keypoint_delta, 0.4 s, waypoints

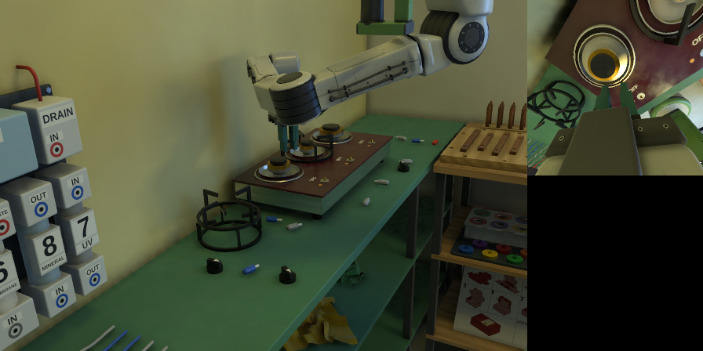R 43 481 1443, 0 100 0, 91 0 42, 20. Base. Camera 658, -2 37 93, 100 6 0

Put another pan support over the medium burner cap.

R428503376504501491492501509 B500500500
